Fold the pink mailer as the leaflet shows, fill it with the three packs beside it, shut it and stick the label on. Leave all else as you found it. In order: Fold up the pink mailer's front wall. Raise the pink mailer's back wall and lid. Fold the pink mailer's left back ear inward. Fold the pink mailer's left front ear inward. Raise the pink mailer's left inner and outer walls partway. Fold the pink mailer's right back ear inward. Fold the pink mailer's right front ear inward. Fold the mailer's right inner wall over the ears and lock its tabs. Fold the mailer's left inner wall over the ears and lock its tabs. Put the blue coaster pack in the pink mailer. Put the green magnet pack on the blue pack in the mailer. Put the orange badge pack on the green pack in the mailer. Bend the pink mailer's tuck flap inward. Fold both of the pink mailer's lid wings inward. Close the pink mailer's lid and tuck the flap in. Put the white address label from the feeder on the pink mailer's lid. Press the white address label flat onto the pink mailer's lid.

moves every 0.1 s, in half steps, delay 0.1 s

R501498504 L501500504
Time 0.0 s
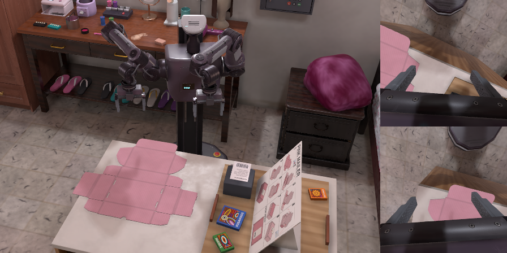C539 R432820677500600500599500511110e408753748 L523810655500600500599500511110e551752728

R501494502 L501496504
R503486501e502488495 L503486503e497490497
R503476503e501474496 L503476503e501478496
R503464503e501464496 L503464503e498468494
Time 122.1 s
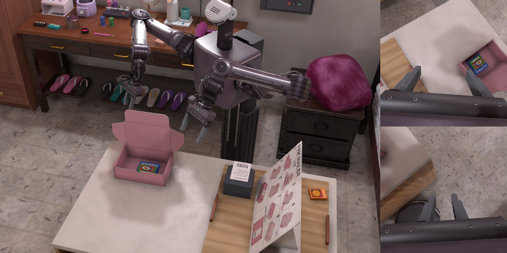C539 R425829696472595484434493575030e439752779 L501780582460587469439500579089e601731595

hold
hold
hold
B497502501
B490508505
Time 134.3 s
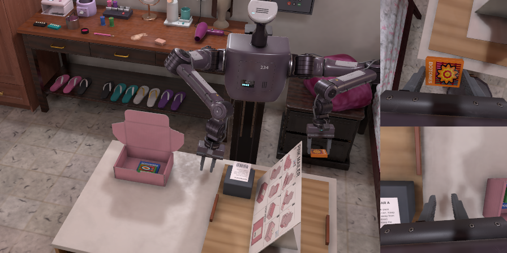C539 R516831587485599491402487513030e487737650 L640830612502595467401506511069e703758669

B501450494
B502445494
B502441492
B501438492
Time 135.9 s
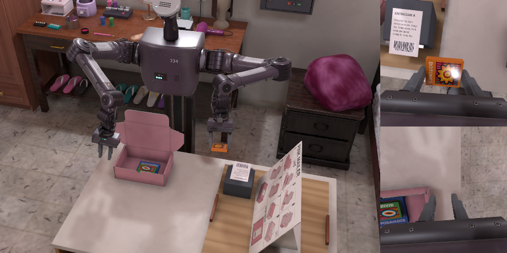C539 R408832606485599492403487521030e385737672 L534829620500595467402507520069e602758672

B500492499
hold
hold
R501498504
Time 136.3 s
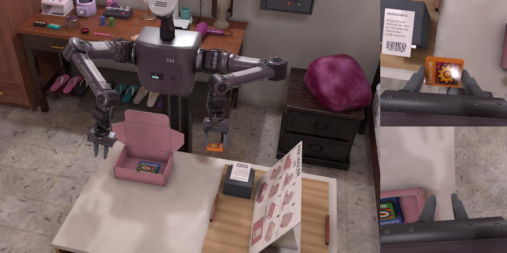C539 R405831607485599492403487522030e380737673 L531829620500595467402507520069e597758672

hold
hold
hold
hold
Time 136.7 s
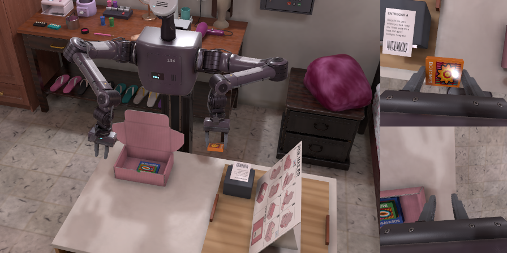C539 R405831607485599492403487522030e380737673 L531829620500595467402507520069e598758672

hold
R499498503497500497500 L474498458504500501500
R499498504495500493500 L448498413508500504500
R494500502495498491500 L431500402510502503500
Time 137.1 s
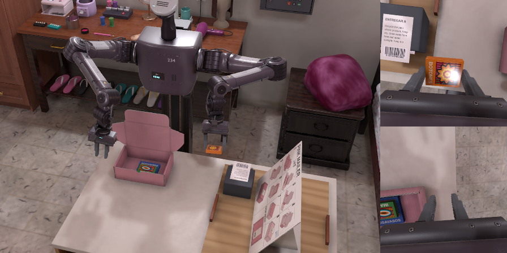C539 R406831608486599491403489522030e379737674 L528829614499595469402506520069e595755668

R494500502494498489500 L427500407510502503500e414458414
R499498504494500489500 L416500424510500505500e408466420
R500496506493500492500 L405500443510500505500e402478427
R500496506493498492500 L395502457510502505500e393488432
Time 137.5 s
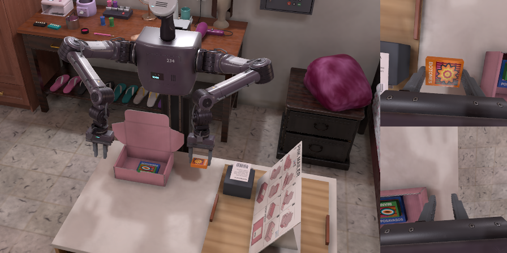C539 R405832607494599487402497521030e374738677 L510830594497597478402501521069e576746649

R498496505495498491500 L394502466510502503500
L432502482
L478500497501500502500
hold
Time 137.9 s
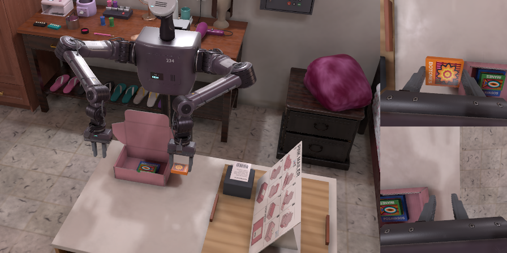C539 R404831608499599483402502520030e370738681 L492831588495599484402499522069e557744638

hold
hold
hold
R496502501 L498498501
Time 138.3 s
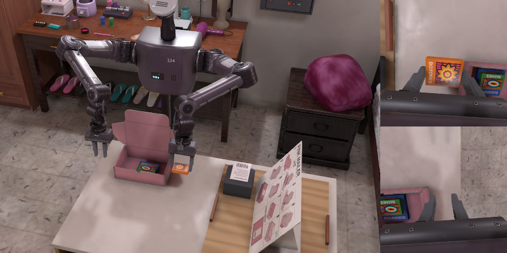C539 R405831608498599483402502520030e370738681 L493831588494598483402498522069e557744638

hold
R499500503
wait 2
L499498503
R493484515497484491503 L519504517
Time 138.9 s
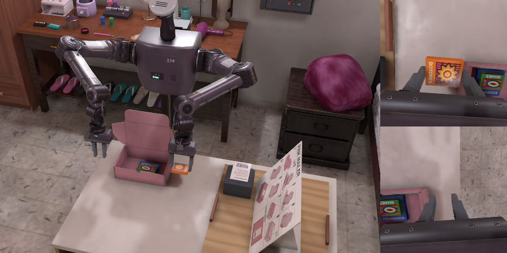C539 R404831608498599484402502520030e370739681 L492831588494598483402498522069e557744638

R484458540491456476500 L558514543503500497500
R478438559483436466504 L568516559504500494500
R477432566478432461500 L544514557505500496500
R475434562474432463500e441552608 L499512545506498498500
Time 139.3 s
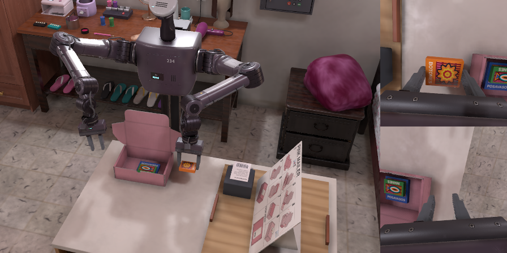C539 R401824615519596479402518491034e358740697 L502834595496599485402500522069e566746642

R476438557468434465500 L449508531508498497500
R489442553464438464503 L414502520508500497500e419488463
R507446550459442464500 L398498517508500497500
R533450550453446464500 L395496521508500497500e396484469
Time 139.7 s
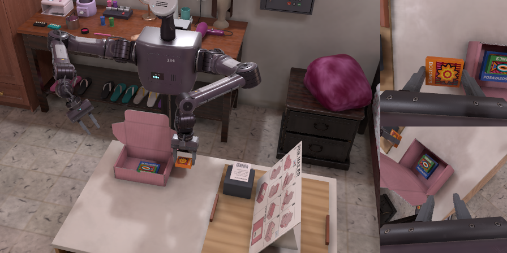C539 R397809628556580476427533440037e347752721 L493835603498599490402500521069e559745639

R561456546447450464500 L395496522508500499500e391480480
R579462542442454463503 L397496520506500500500e393494485
R588468539440460464500 L398498517506500500500e397506490
R570476530452472473500 L410510515506500500500e407514495
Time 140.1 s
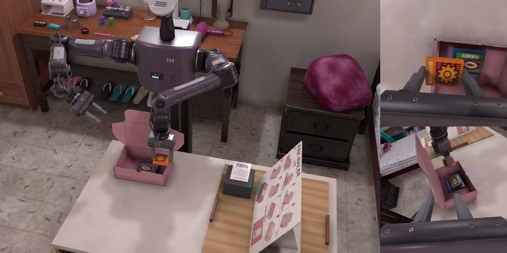C539 R409800638583550477465515407040e345764734 L469835607500600496402501521069e536742634

R533488516478488487500 L433530513504500501500
L460550508
L488566502
R504498501500500500500 L501560502
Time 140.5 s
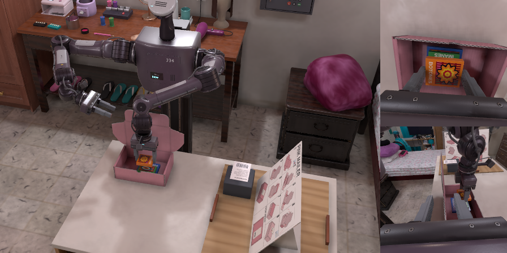C539 R417797642592534479478498402040e346767738 L453841610501600500402501521069e520747633

R504498501 L504536501
L503516501
L503508503500502500500
L503504503
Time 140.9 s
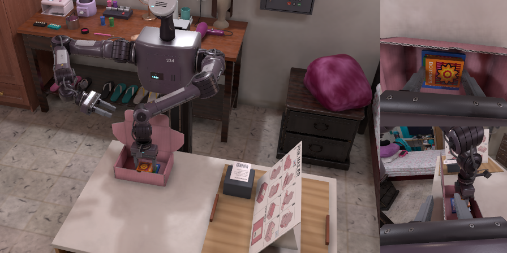C539 R418797641592534479478498402040e346767738 L453851609500600500402500521069e518753632

hold
hold
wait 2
R507498502
hold
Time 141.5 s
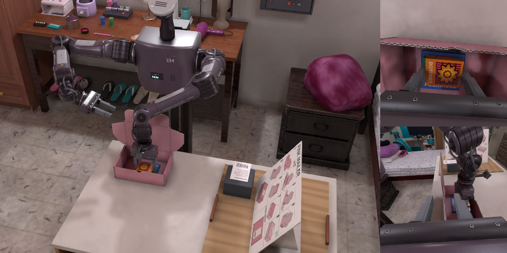C539 R418797641592534479478498402040e346767738 L453851610500600500402500522069e518753632

hold
hold
L503500501500500500519
hold
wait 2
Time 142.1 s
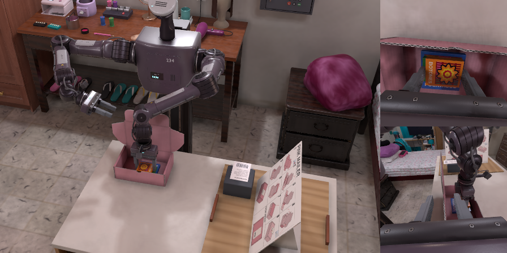C539 R418797641592534479478498402040e346767738 L453851610500600500402500522076e518753632

hold
hold
L503492503
L503478501
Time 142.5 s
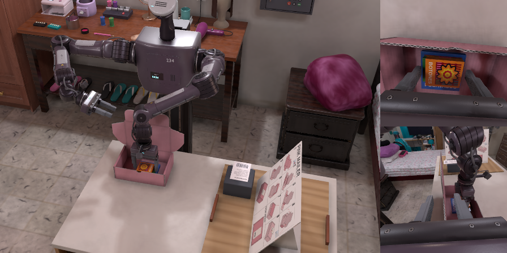C539 R418797641592534479478498402040e346767738 L453852610500600500402500522088e518753632

L503460501
L506436500
L518430496502498499497
L543450483504500499500
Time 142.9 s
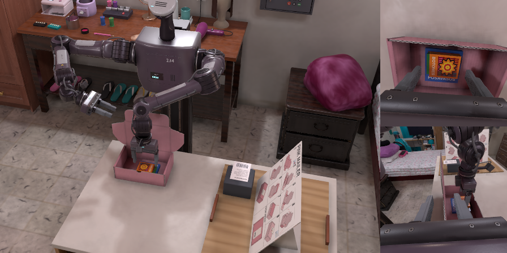C539 R418797641592534479478498402040e346767738 L453841609500600500402500521088e520748632

R513498500 L565476473506500498500e539482503
R533498497 L577490466506500500500e539488501
R549500495 L575500465506500500500
R555500493498498501500 L564512471506500498500
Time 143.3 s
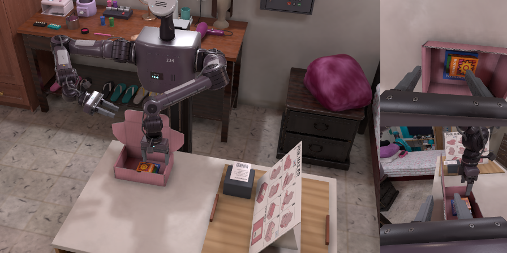C539 R422797640592534479478498402040e346766737 L467836602501600504402500521088e529743633

R553498494498500501497 L546530481504500499500
R553498494498500501500 L524552491502500499497
R543498495 L510554499
R523500500 L503530501498500501497
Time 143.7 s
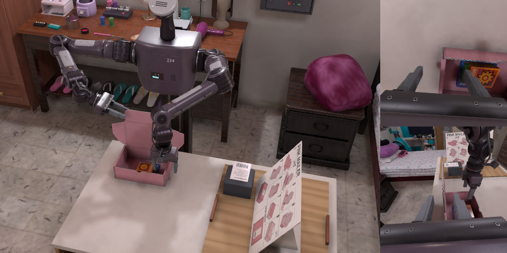C539 R434797638592535480479497402037e345763730 L475844598502600507402500521082e533747632

L503508501498500501500
R503498503 L501498504500500500497
hold
L503498501500500500497
